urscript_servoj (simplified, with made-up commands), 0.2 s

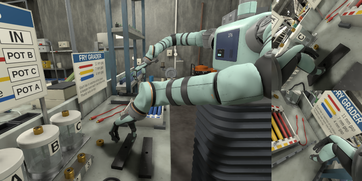R joints 74 74 -82 117 69 -61 80, 488 -226 1043, 0 0 -100, 98 19 0, 16, tips 13 25 105, 18 53 105, 3 54 105. L joints 47 61 -61 94 61 -53 57, 534 269 924, 0 0 -100, -98 21 0, 40, tips 13 -15 104, 18 -67 105, 4 -68 105. Torso joints 349. Base. Camera 460 731 1229, 6 -96 -26, -100 -5 -4
right: servoj([1.2993, 1.2920, -1.4256, 2.0367, 1.2113, -1.0649, 1.4046])
right: rq_move(205)
right: set_thumb([0.013, 0.025, 0.105])
right: set_index([0.018, 0.053, 0.105])
right: set_middle([0.003, 0.054, 0.105])
left: servoj([0.8232, 1.0583, -1.0631, 1.6392, 1.0579, -0.9229, 0.9878])
left: rq_move(128)
left: set_thumb([0.013, -0.015, 0.104])
left: set_index([0.018, -0.067, 0.105])
left: set_middle([0.004, -0.068, 0.105])
set_torso([0.349])
set_base([0.000, 0.000, 0.0000])

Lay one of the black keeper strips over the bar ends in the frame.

right: servoj([1.2990, 1.2922, -1.4255, 2.0366, 1.2113, -1.0640, 1.4043])
right: rq_move(204)
left: servoj([0.8231, 1.0591, -1.0629, 1.6405, 1.0572, -0.9235, 0.9885])
left: rq_move(113)
left: set_thumb([0.013, -0.010, 0.104])
left: set_index([0.018, -0.068, 0.105])
left: set_middle([0.004, -0.069, 0.105])
set_base([0.000, 0.000, 0.0001])
